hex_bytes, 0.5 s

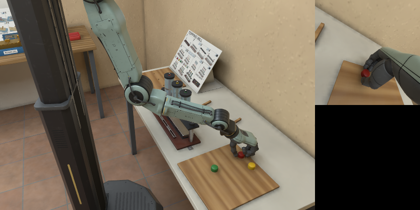R 368 868 837, 5 100 1, 99 -5 9, 30, tips 20 31 148, 31 79 150, 8 81 149, -13 48 80. Base. Camera 898, -1 58 82, 100 2 0

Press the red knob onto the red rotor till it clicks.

7FA7FD80A800800800C627F97EB8018027F37F67FF7A7801800800800800800800
